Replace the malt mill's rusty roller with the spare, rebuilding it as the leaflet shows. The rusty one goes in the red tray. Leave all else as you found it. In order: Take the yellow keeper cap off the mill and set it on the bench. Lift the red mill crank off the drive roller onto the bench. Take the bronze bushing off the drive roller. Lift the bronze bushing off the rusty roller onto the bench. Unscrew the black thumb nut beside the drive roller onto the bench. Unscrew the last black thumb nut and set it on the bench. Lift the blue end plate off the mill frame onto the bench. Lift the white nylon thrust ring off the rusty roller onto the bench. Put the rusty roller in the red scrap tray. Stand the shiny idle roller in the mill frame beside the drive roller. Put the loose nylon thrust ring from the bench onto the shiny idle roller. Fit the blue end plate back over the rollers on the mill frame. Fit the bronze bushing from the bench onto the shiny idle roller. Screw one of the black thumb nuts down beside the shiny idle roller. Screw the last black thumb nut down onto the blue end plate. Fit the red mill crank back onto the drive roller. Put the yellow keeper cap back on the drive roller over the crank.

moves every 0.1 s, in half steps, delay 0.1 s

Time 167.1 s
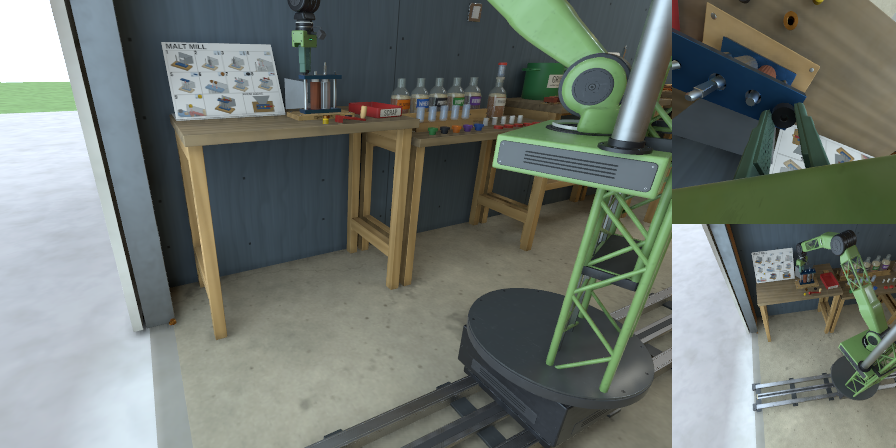C523 R469517638500600500461500408027e550400575

R500498500500482500500
R500498500500450500500
R500498500500428500500
R500498500500422500500
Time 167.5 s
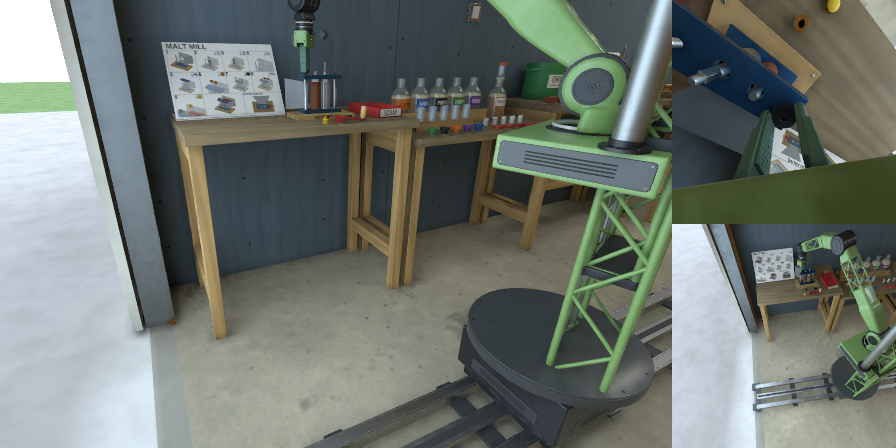C523 R469517638500600500485500401027e550400575

R500498500500420500500
R500498500500420500500
R500498500500422500500
R500498500500422500500
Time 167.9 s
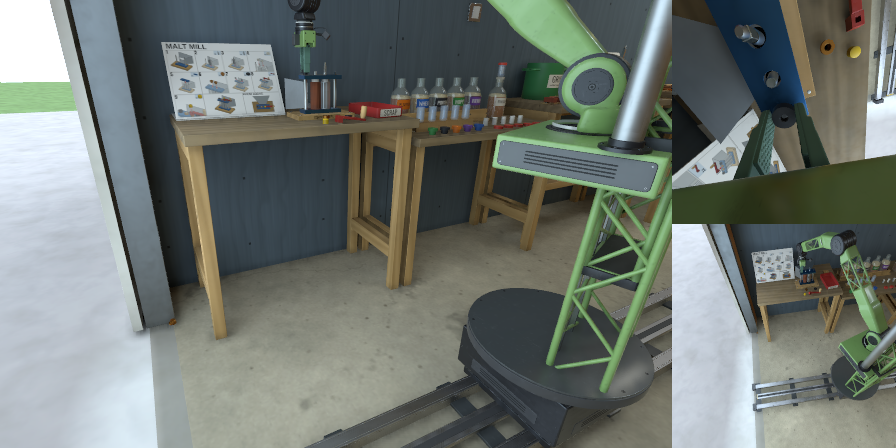C523 R469517639500600500545500411027e551400575

R500498500500420500500
R500498500500420500500
R500498500500422500500
R500498500500422500500
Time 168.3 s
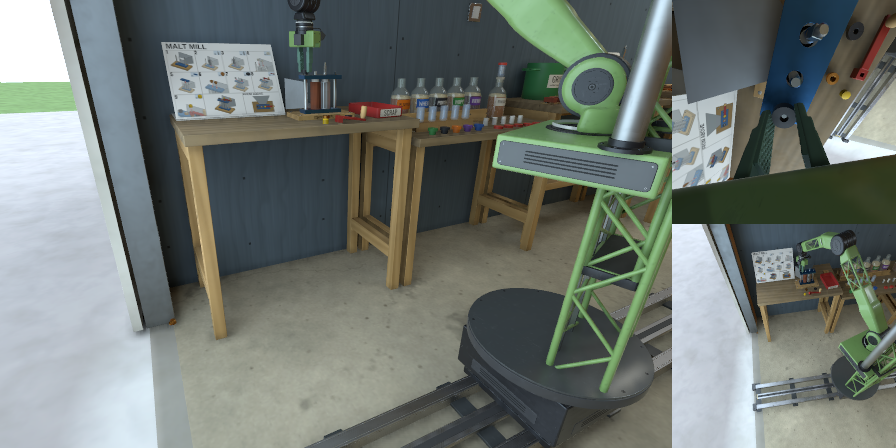C523 R469517639500600500588500452027e550401575

R500498500500420500500
R501498499500420500500
R501498499500422500500
R501498499500422500500
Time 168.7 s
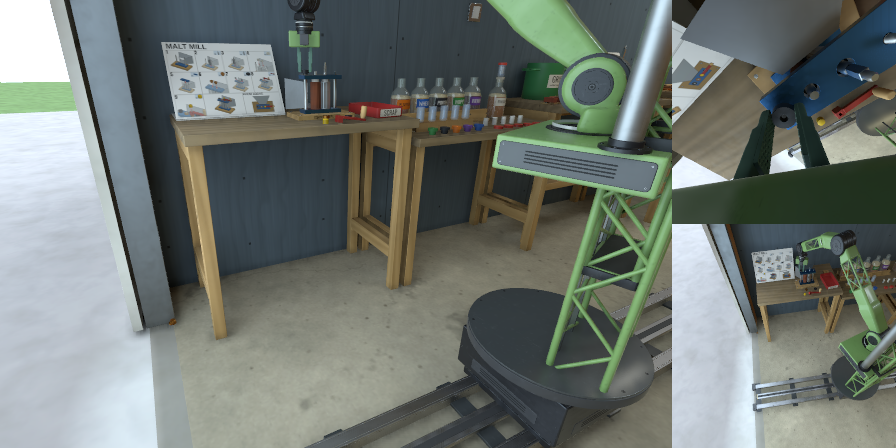C523 R469517639500600500599500511027e550401575

R501498499500420500500
R501498499500420500500
R501498499500422500500
R501498499500422500500
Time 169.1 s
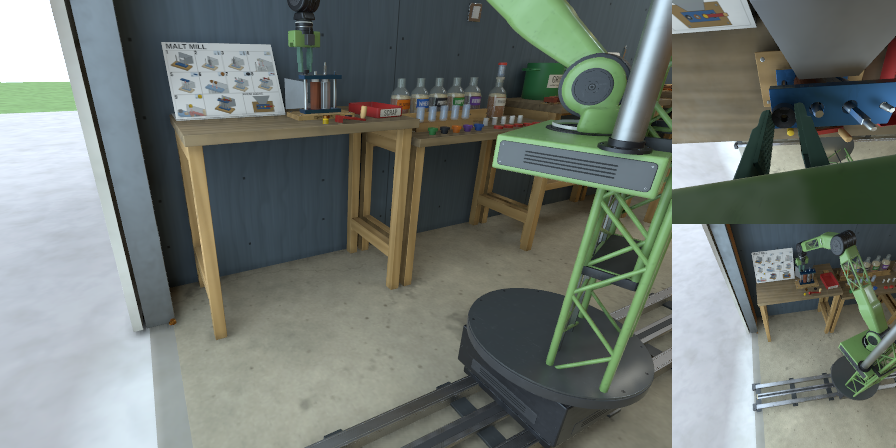C523 R469517639500600500575500566027e550401575

R501498499500422500500
R501498499500420500500
R501498499500420500500
R501498499500422500500
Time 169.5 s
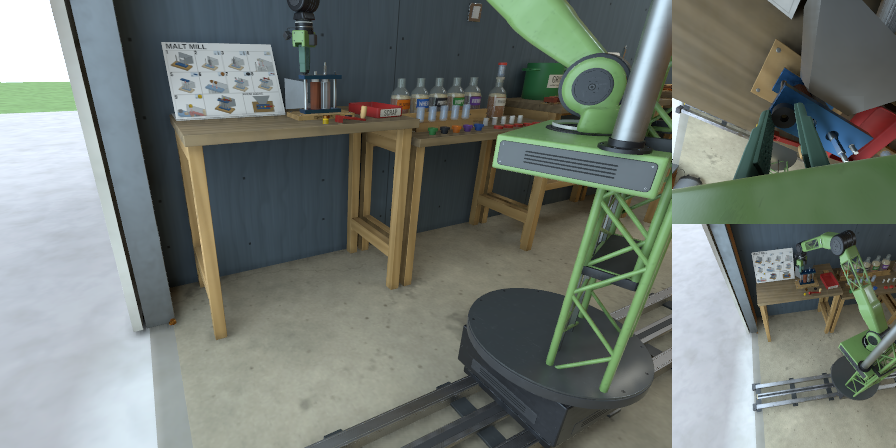C523 R469517639501600500523500597027e550401575

R501498499500422500500
R501498499500420500500
R503498500500420500500
R503498500500422500500
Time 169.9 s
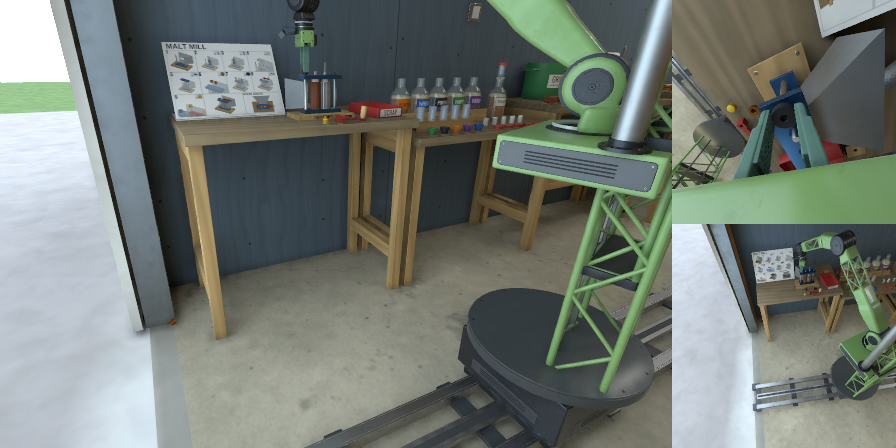C523 R469517638500600500464500593027e550401575

R501498499500422500500
R500498500500422500500
R501498501500420500500
R501498501500420500500
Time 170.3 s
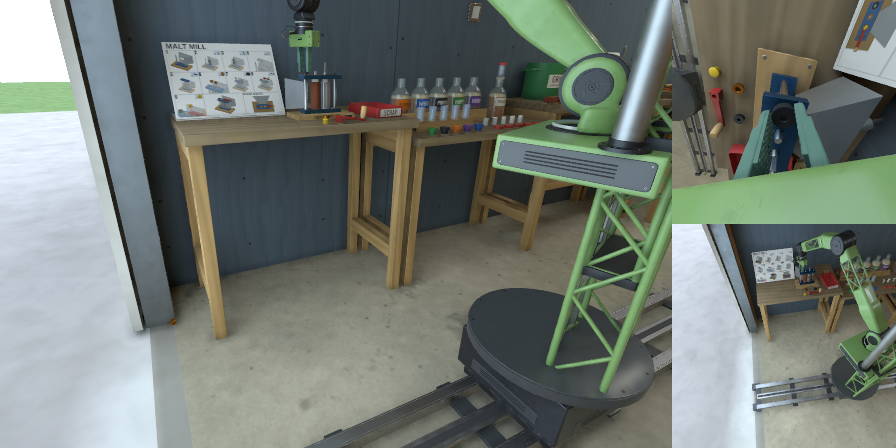C523 R469516638500600500417500556027e550400575

R501498501500422500500
R500498500500422500500
R500498500500420500500
R500498500500420500500
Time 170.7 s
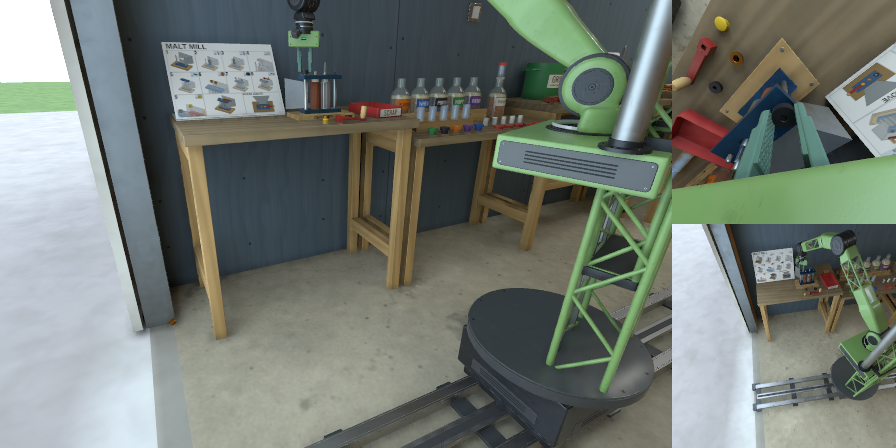C523 R469516638500600500400500498027e550400575

R501498501500422500500
R501498501500422500500
R500498500500446500500
R500498500500478500500
